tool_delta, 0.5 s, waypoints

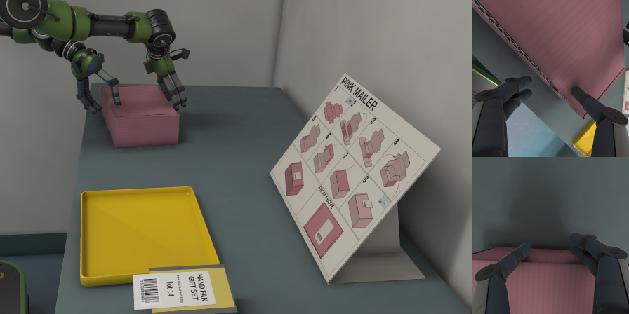R -134 502 1418, 32 94 11, 48 -6 -87, 60, tips 0 -39 146, 12 38 146, -12 38 147. L -312 505 1347, 45 88 -11, 81 -46 -36, 61, tips 0 41 145, 12 -37 147, -12 -36 147. Base. Camera 584, 4 43 90, 100 -9 0

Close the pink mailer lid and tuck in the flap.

R514502472500500500499t500501500i500499500m500498500 L505512474501500501498t500496500i500499500m500498500 B500500500
